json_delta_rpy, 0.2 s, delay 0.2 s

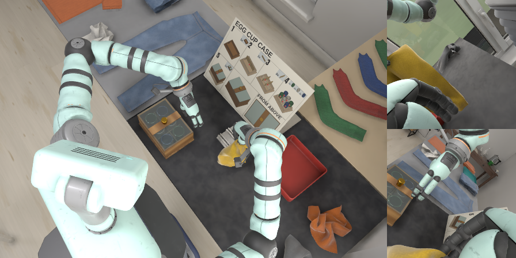R 469 33 295, 1 5 -100, 25 97 5, 0, tips 12 34 104, 18 46 105, 4 47 105. L 411 210 212, 0 -4 -100, -6 100 -4, 43, tips 13 -12 105, 18 -67 105, 4 -67 105. Base. Camera 122 -228 1228, 24 36 -90, 82 -57 0

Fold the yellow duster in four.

{"right": {"position": {"x": -9.1, "y": 12.4, "z": -11.6}, "rotation": {"roll": -0.3, "pitch": -0.1, "yaw": 4.3}}}
